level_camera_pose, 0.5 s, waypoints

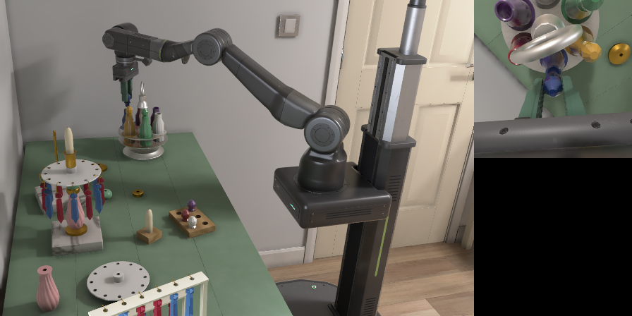R -361 655 1855, 0 100 0, -26 0 -97, 23. Base. Camera 867, 2 43 90, 100 -6 0
R410664714500600500474500403023 B500500500

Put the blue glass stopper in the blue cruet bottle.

R410670714500600500474500403000
